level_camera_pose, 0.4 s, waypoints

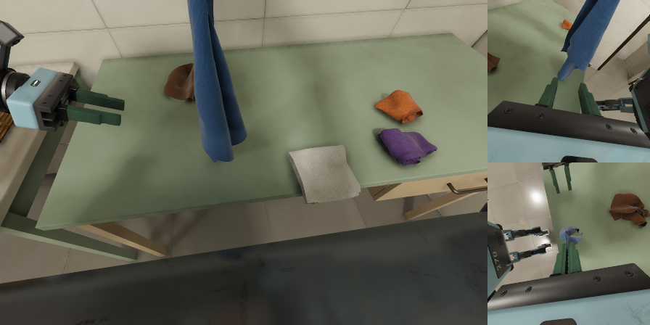R -30 52 304, -33 94 -4, -16 -1 99, 2. L -243 269 281, 88 44 15, 24 -16 -96, 39. Base. Head -8 58. Camera 1281, 0 85 53, 100 0 0
R493513326467594496484499599002 L439567320588544515524484404039 B500500500 E500500

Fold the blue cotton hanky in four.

R492513326468595496485499599000 L439574320590542513515500401039
